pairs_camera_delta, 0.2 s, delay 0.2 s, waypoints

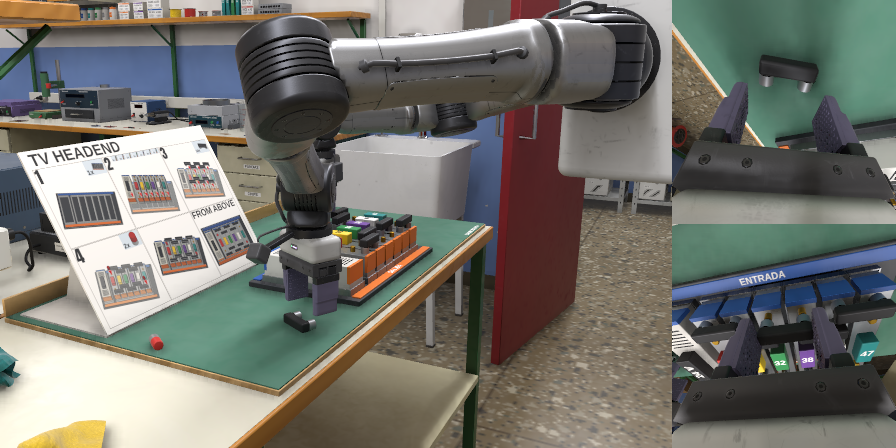R -35 -31 1322, 1 97 25, 47 -23 85, 54. L -39 114 1025, 1 97 25, -58 -20 79, 68. Base. Camera 417, -1 -97 -25

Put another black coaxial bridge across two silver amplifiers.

R: position x=-1 y=+8 z=+2 rotation rx=-0.2 ry=-0.3 rz=+0.3 grip=-10 | L: position x=-1 y=+8 z=+1 rotation rx=+0.1 ry=-0.5 rz=-0.8 | base forward=+0 left=+0 turn_left=+0.0
